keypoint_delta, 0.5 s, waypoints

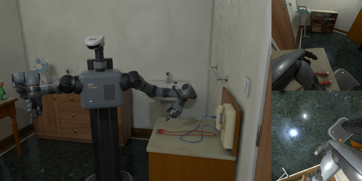R -541 387 997, 26 45 -85, -7 89 45, 41, tips 17 7 124, 27 85 125, 6 44 75, -13 40 67. L 207 537 1329, -58 78 24, 11 -21 97, 71, tips 17 13 122, 29 -105 124, 6 -44 75, -13 -40 67. Base. Camera 661, -1 26 97, 100 3 0

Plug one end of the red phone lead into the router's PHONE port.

R500500499500505503500496499t500501500i500499500m500500500r500499500 L502510504492494496496495505t500500500i500502500m500500501r500500500 B500500500
